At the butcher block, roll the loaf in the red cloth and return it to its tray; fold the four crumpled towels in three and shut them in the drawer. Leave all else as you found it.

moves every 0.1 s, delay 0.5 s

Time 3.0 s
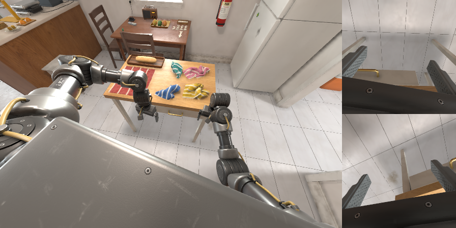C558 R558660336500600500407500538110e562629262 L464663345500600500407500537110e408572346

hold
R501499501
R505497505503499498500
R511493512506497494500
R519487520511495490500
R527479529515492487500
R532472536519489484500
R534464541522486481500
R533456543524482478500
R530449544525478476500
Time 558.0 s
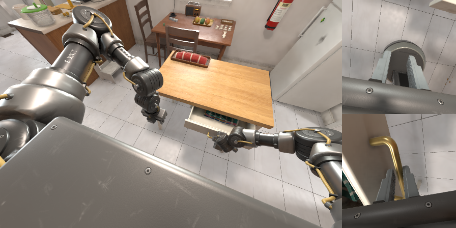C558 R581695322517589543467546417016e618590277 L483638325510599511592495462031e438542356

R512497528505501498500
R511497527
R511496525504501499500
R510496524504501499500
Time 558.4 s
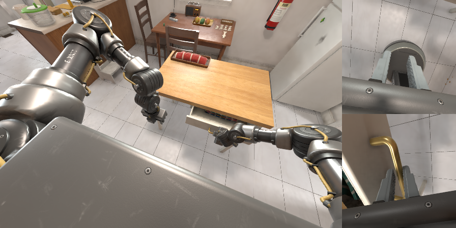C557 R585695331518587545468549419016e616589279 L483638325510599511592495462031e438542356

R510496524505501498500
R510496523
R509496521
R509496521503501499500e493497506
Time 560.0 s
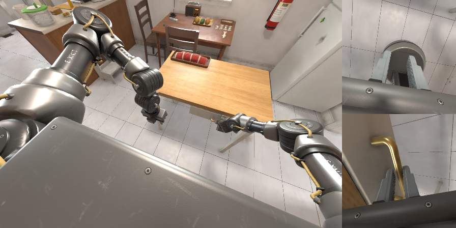C558 R594695354520583552469556423016e608590284 L483639325510599511592495462031e438542356

hold
R504496508
R504496510
R505496510
R504496509
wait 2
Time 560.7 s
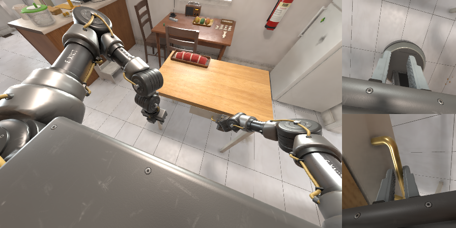C558 R595695356521583552469556423016e607591285 L483639325510599511592495462031e438542356

hold
R505496510
R505496511
hold
R505496511503501499500
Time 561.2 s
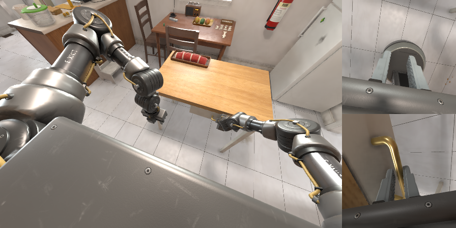C557 R595695356520583552469556423016e606591285 L483639325510599511592495462031e438542356

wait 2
R504496508503501499505
R503496506503501499512 L500501501500500500503
R502496504
R499499497
R498499496
R498499495 L500499499500500500504
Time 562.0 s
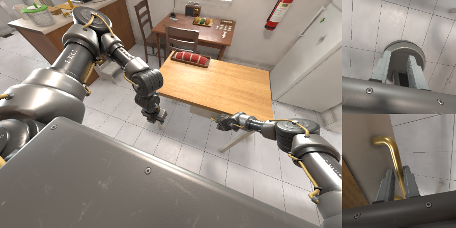C557 R595695357520583552470555423017e606591285 L483639325510599511592495462031e438542356

R499500496
R499500496
R498498495
R497494494e506493500 L500500500500500500504
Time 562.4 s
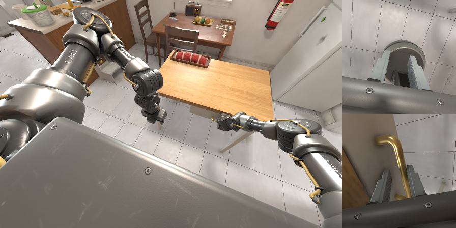C558 R595695357521582553469557424029e607590284 L483639325510599511592495462034e438542355

R497489492e508489501 L500500500
R496485491
R496482489
R496480489 L500500500500500500503
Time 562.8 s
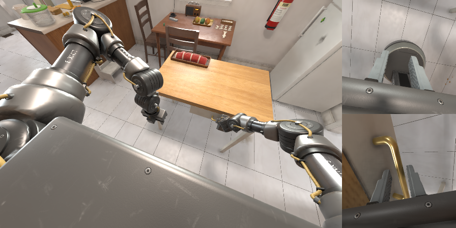C558 R595694355522582554469558424029e608590284 L483639325510599511592495462038e438542355

R496480487
R495480487499500500504
R495482485497499501500
R495482484495498501508 L500499500500500500504
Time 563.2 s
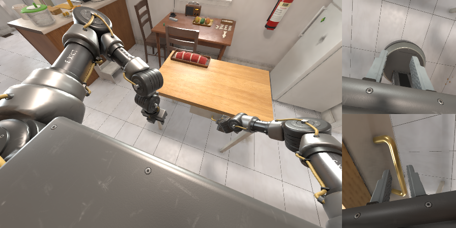C558 R594691352522582554469558424029e611587284 L483639325510599511592495462042e438542355

R497482482494497501500e511482499
R497483479493497501504
R499482477493497501500
R499482475493497501504 L500500500500500500504
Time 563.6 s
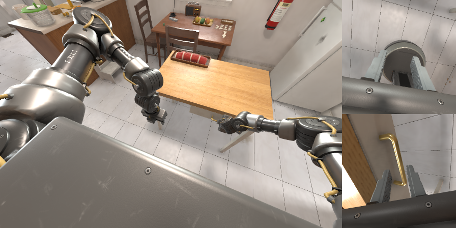C558 R592682347521582553469557424029e617581282 L483639325510599511592495462045e438542355

R501481473493497501500
R502480471493497501504
R503480469493497501500e515480492 L500500499
R503480468493497501504e514480492 L500500499500500500504
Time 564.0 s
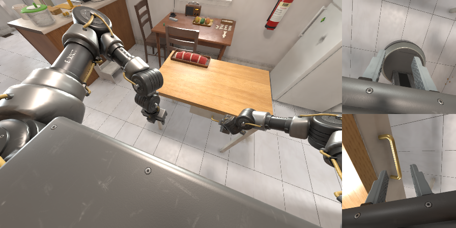C558 R591676341519586548471552419041e621576281 L483639325510599511592495462049e438542355

R504480466493497501500e514479491
R505480464493497501504e516481488
R506479462493497501500e516479487
R506479461493497501504 L500500500500500500503
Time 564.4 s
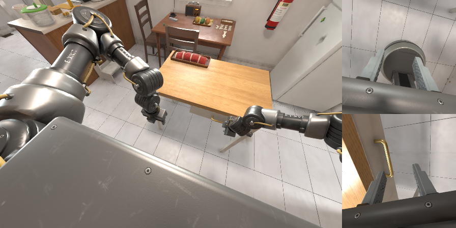C558 R591669331516590541474544414049e626570279 L483639325510599511592495462053e438542355

R506477460493497501500
R506478461494498501500
R504486474496499501500
R502494488
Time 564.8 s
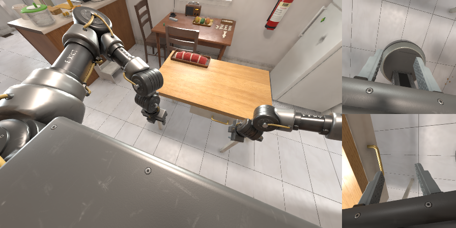C558 R592661318513593534477536409057e632562275 L483639325510599511592495462057e438542355

hold
R500500501499500500500
hold
R499500500
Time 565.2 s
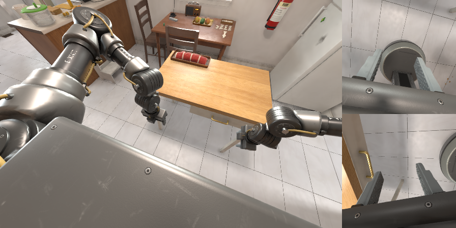C558 R594652303510596526480528406061e638554269 L483639325510599511592495462060e438542355

hold
hold
hold
hold
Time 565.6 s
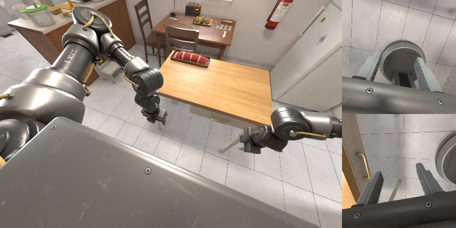C558 R595651300510596525480526405061e639553267 L483639325510599511592495462060e438542355

hold
hold
hold
hold
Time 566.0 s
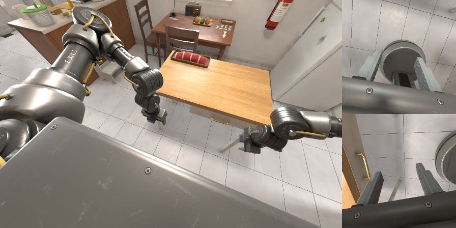C558 R595651300510597524480526405061e639553268 L483639325510599511592495462060e438542355

hold
hold
hold
hold
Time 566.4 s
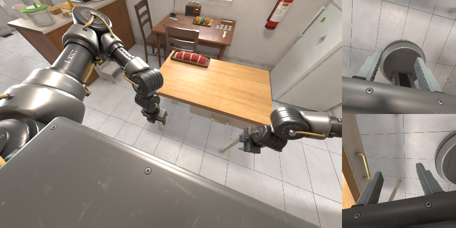C558 R595651300510597524480526405061e639553267 L483639325510599511592495462060e438542355

hold
hold
hold
hold
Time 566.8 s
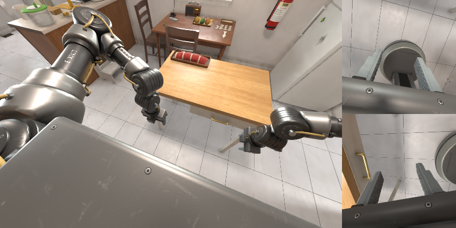C558 R595651300510597524480526405061e639553267 L483639325510599511592495462060e438542355

done
